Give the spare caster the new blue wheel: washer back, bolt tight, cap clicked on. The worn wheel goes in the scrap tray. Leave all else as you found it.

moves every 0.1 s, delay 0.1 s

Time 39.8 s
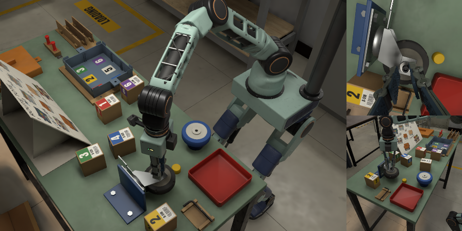C549 R491728398500600497543503590021e527649479

R499500500500552498500
R500499500500553499500
R500500501500553498500
R500500501500552498500
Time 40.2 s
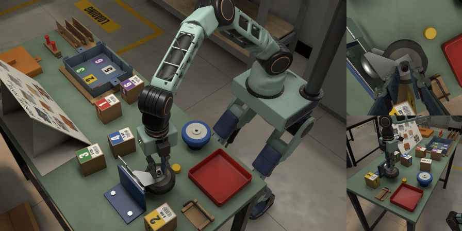C549 R491727398500600497595501532021e531646477

R500500500500552498500e508496495
R501500499500553499500
R499501500501552498500
R500500500500552498500
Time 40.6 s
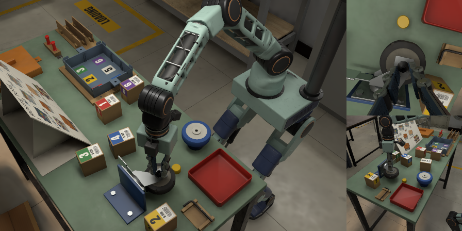C549 R491728398500600496589498454021e536643474

R500500500500553498500
R500500501500552499500e507496495
R499500500501553499500
R500500501500553498500
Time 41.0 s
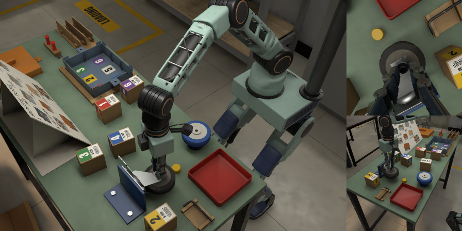C549 R491728398500600496530497405021e539642471

R500500500500552498500
R500500501500551498500
R500500500500553498500
R500500500501552499500
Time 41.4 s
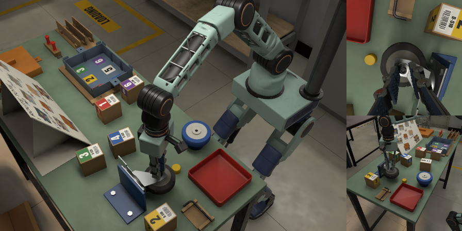C549 R491728398501600496452497412021e543641468

R500500500501552499500e506499494
R500500500500552498500
R499500500500552498500
R500500500500549499500
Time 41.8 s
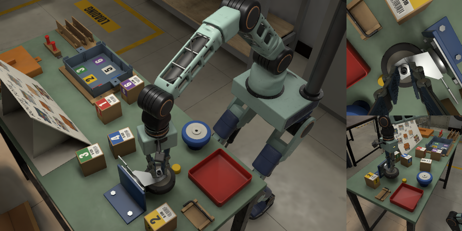C549 R491728398501600496404500473021e546640466

R500500500500529499500
R500500500500510500500
hold
hold
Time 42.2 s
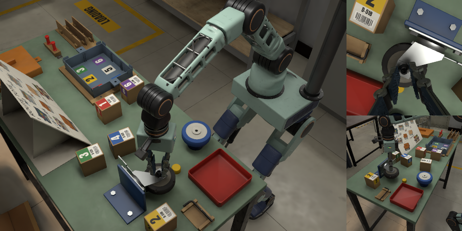C549 R491728398500600496402501520021e549640464

R500500501500498500479
R500500501500493500500
R500500500500475501500
R500499500500457501500
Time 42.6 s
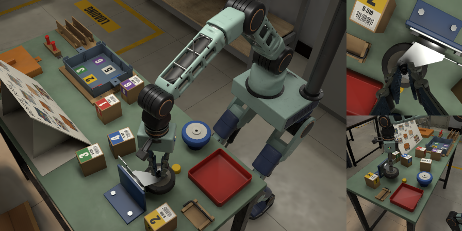C549 R491728398500600496401501516013e548640464

R499499500500448502500
R499499500500447502500
R499499500499449502500
R499499499499448502500e490501510
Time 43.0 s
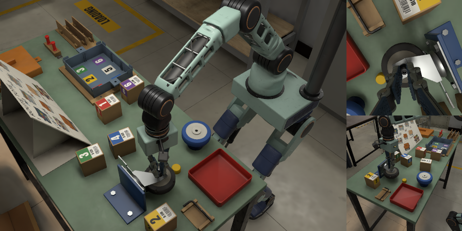C549 R491728398501600497416499446012e546640466

R499499499499447502500
R499499499499447502500
R498499499499447502500
R498499498499448502500
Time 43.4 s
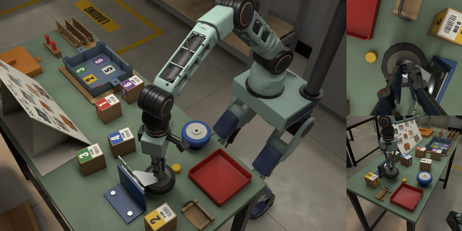C549 R491728398501600497479497402012e542641469

R498499498499448502500
R499499498498447502500
R499499497498447502500e490503510
R499499497498447502500
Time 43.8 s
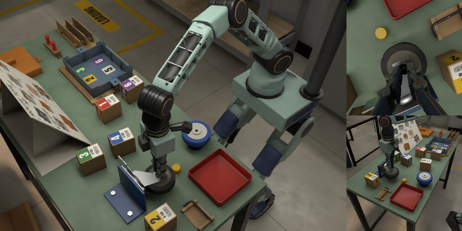C549 R491728398501600497555497417012e538642472

R499499497498447502500
R499498496499448502500
R499498496499447502500
R500498496498447502500
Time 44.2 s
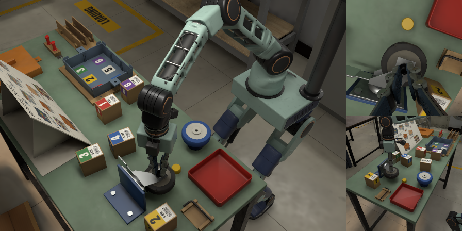C549 R491728399501600498598499482012e534644475

R500498496498447502500e489507510
R500498496498447502500
R501498496498448502500
R501498496498448502500
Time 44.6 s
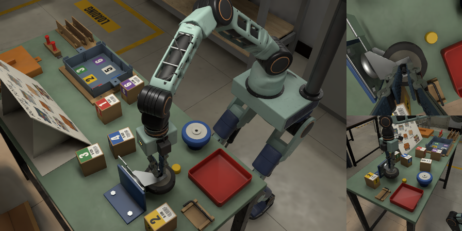C549 R491728399501600498581500558012e529648478

R501497496498447502500
R501496496498447502500
R501495497498447502500e490509507
R501495497498451502500e490509507
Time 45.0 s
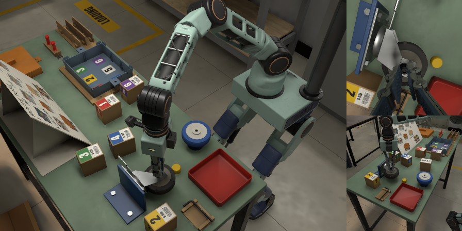C549 R491728399500600498515502599012e525650480

R501494497498469501500
hold
hold
hold
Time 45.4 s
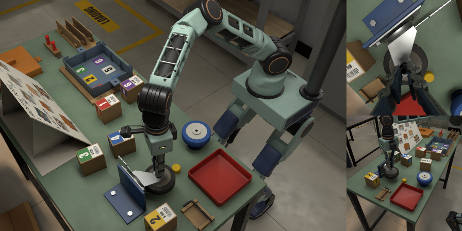C549 R491726398500600497468503595012e523653482

R501490499
R501479499
R501471499
R503470501
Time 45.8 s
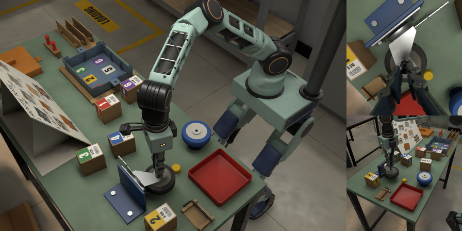C549 R491722398500600497469503595012e524652482

R509475511500503500500
R515484525501508500500
R521491535501512499500
R525498540501513499500e521473538
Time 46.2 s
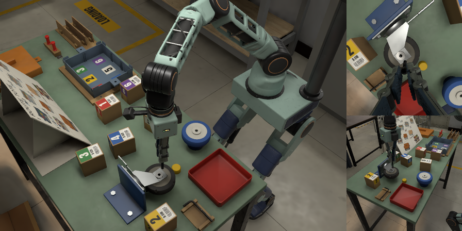C549 R495712403500600497474503596012e529645487

R527501542502513499500e526473537
R528501544502514499500e533473534
R527500542501514499500
R527501542502514499500
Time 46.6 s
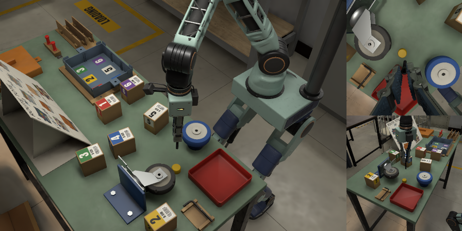C549 R506711421499600498494502600012e541632503

R528504541502514499500
R527508537502513498500e555480508
R522510528501510499500
R516510518501508499500
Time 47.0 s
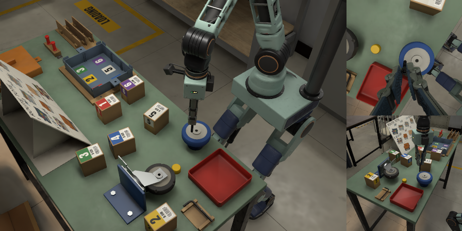C549 R518714438499600499515501599012e564622511

R509506510
R503501503501501499500
hold
hold
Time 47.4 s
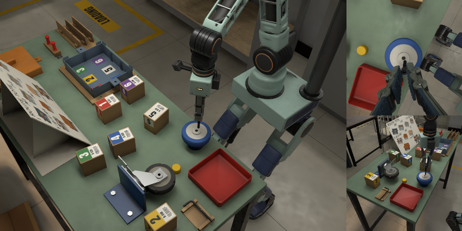C549 R522717444500600500522500597012e572620510

hold
R498501501499500500500
R496503501498500500500
R495503501498500500500
